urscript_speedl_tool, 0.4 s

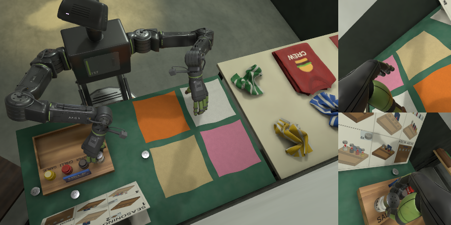R -193 1105 318, 0 100 0, -47 0 -88, 30, tips 15 24 124, 24 70 125, 6 69 125, -10 43 56, -22 42 51. L 220 1011 555, 0 100 0, -38 0 93, 96, tips 15 12 123, 21 -106 124, 4 -106 125, -13 -107 122, -28 -104 102. Base. Camera 1216, 10 89 44, 99 -11 0

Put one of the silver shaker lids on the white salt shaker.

speedl(in_tool([0.001, 0.001, 0.016, 0.00, 0.00, 0.00]), a=5) # right
rq_move(215) # right
set_thumb([0.000, 0.000, 0.000]) # right
set_index([0.000, 0.000, 0.000]) # right
set_middle([0.000, 0.000, 0.000]) # right
set_ring([0.000, 0.000, 0.000]) # right
set_little([0.000, 0.000, 0.000]) # right
speedl(in_tool([-0.001, 0.000, 0.000, 0.00, 0.00, 0.00]), a=5) # left
rq_move(0) # left
set_thumb([0.000, 0.000, 0.000]) # left
set_index([0.000, 0.000, 0.000]) # left
set_middle([0.000, 0.000, 0.000]) # left
set_ring([0.000, 0.000, 0.000]) # left
set_little([0.000, 0.000, 0.000]) # left
set_base([0.000, 0.000, 0.000])
